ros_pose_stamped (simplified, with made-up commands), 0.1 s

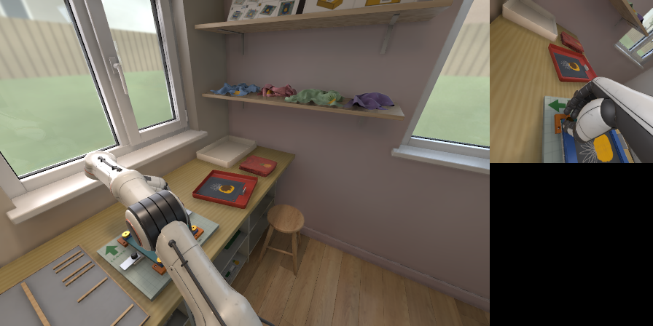R 744 -59 872, 0 -1 -100, -25 -97 1, 13, tips 22 50 175, 34 84 178, 9 85 177, -14 59 88, -31 56 79. Base. Camera 9 95 1452, 64 -59 -49, -68 -73 0
pose: {position: {x: 0.7443, y: -0.0586, z: 0.8718}, orientation: {x: 0.992, y: -0.127, z: -0.001, w: 0.004}}
gripper: {position: 0.0128}
thumb: {thumb_x: 0.0219, thumb_y: 0.0504, thumb_z: 0.1755}
index: {index_x: 0.0336, index_y: 0.0838, index_z: 0.1777}
middle: {middle_x: 0.0089, middle_y: 0.0852, middle_z: 0.1773}
ring: {ring_x: -0.0139, ring_y: 0.0586, ring_z: 0.0879}
little: {little_x: -0.0307, little_y: 0.0564, little_z: 0.0794}
base: {forward: 0.0000, left: 0.0000, turn_left: 0.000}

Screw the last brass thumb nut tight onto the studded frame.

pose: {position: {x: 0.7389, y: -0.0576, z: 0.8688}, orientation: {x: 0.992, y: -0.125, z: -0.003, w: 0.001}}
gripper: {position: 0.0322}
thumb: {thumb_x: 0.0210, thumb_y: 0.0400, thumb_z: 0.1767}
index: {index_x: 0.0340, index_y: 0.0931, index_z: 0.1782}
middle: {middle_x: 0.0089, middle_y: 0.0942, middle_z: 0.1773}
ring: {ring_x: -0.0139, ring_y: 0.0586, ring_z: 0.0909}
little: {little_x: -0.0307, little_y: 0.0564, little_z: 0.0814}
base: {forward: 0.0000, left: 0.0001, turn_left: 0.000}
